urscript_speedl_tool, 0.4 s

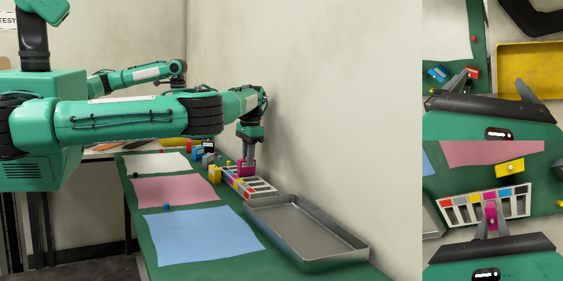R 127 346 1088, 0 100 -1, -34 1 94, 21. L -142 281 1526, 0 100 0, -11 0 99, 110. Base. Camera 428, 1 25 97, 100 -2 0

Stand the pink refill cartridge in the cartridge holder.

speedl(in_tool([-0.001, 0.000, 0.013, 0.00, 0.00, 0.00]), a=5) # right
rq_move(216) # right
speedl(in_tool([0.000, 0.000, 0.000, 0.00, 0.00, 0.00]), a=5) # left
rq_move(0) # left
set_base([0.000, 0.000, 0.000])
